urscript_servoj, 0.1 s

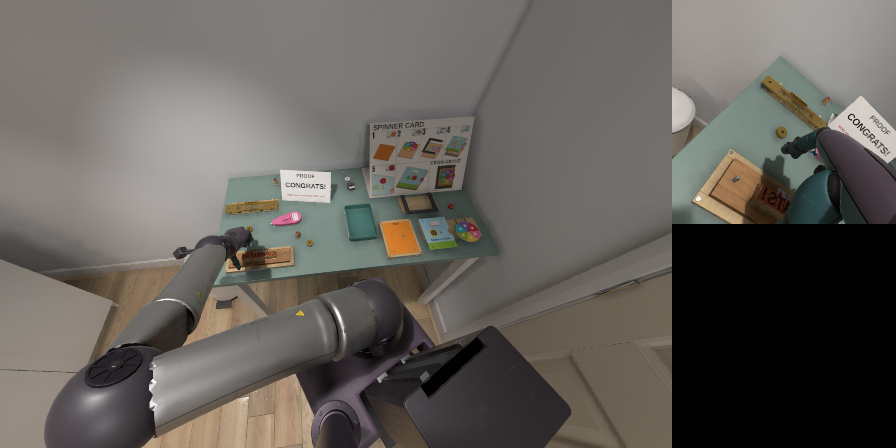R joints -82 63 -60 112 57 19 20, 488 193 83, 0 0 -100, 91 -43 0, 96, tips 15 -11 123, 23 100 126, 6 104 126, -10 40 66, -21 39 60. Torso joints 721. Base. Head -32 56. Camera 2 118 794, 47 -30 -83, -53 -85 0
servoj([-1.4245, 1.1070, -1.0534, 1.9489, 0.9999, 0.3305, 0.3565])
rq_move(0)
set_thumb([0.015, -0.011, 0.123])
set_index([0.023, 0.100, 0.126])
set_middle([0.006, 0.104, 0.126])
set_ring([-0.010, 0.040, 0.066])
set_little([-0.021, 0.039, 0.060])
set_torso([0.721])
set_base([0.000, 0.000, 0.0000])
set_head([-0.5625, 0.9763])

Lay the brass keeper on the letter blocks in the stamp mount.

servoj([-1.3966, 1.1011, -1.0728, 1.9269, 1.0013, 0.3521, 0.3256])
rq_move(52)
set_thumb([0.015, 0.004, 0.124])
set_index([0.023, 0.093, 0.126])
set_middle([0.006, 0.093, 0.125])
set_little([-0.022, 0.039, 0.059])
set_base([0.000, 0.000, -0.0002])
